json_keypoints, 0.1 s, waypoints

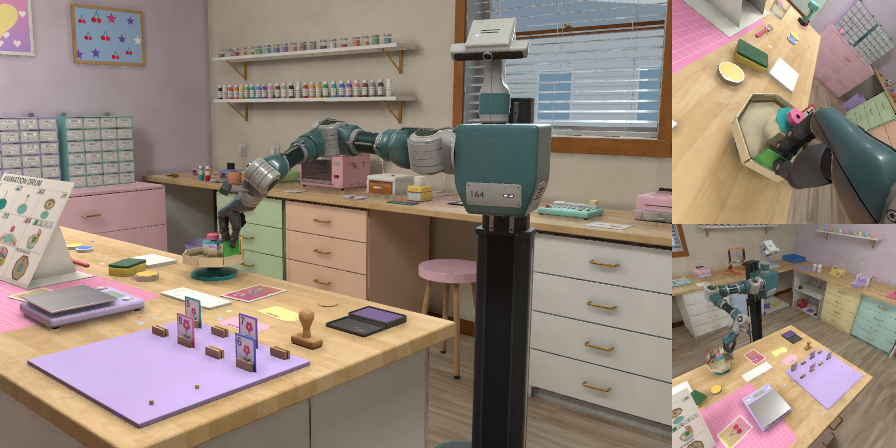R 272 -646 105, -3 -8 -100, -26 -96 8, 0, tips 15 40 124, 23 51 126, 6 52 125, -10 43 56, -22 42 51. Base. Camera 1744 473 459, -87 -47 -16, -48 88 0
{"arm": {"points": [275.9, -636.2, 224.7, 274.5, -635.9, 104.2, 269.4, -655.1, 105.9], "thumb": [14.6, 39.6, 124.2], "index": [23.1, 51.4, 125.8], "middle": [6.4, 52.1, 125.4], "ring": [-10.3, 42.7, 55.7], "little": [-22.2, 41.9, 50.8]}, "base": [0.0, 0.0, 0.000]}

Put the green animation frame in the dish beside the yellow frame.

{"arm": {"points": [262.9, -633.7, 221.7, 264.6, -634.2, 101.3, 261.2, -653.9, 103.0], "thumb": [16.9, 54.1, 118.8], "index": [21.3, 43.5, 122.8], "middle": [5.7, 45.4, 122.2], "ring": [-9.8, 41.4, 56.7], "little": [-21.8, 42.0, 51.0]}, "base": [0.1, -0.1, -0.001]}
